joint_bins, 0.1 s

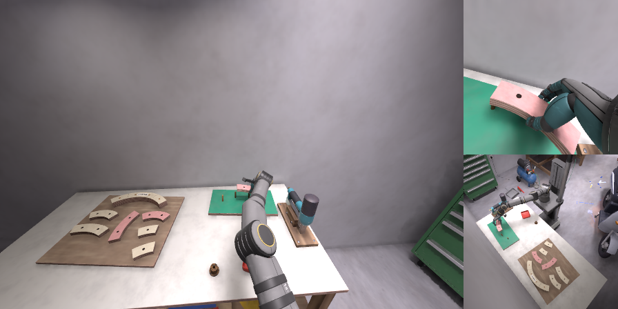R joints 156 -65 116 56 80 44 -5, 729 -8 108, 21 30 -93, 91 -41 7, 37, tips 13 16 104, 17 66 105, 3 66 106. Torso joints 467. Base. Camera 32 152 671, 90 -6 -44, -7 -100 0

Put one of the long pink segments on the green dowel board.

134 123 128 120 128 128 132 72 128 128 128 128 128 128 128 128 128 128 128 128 128
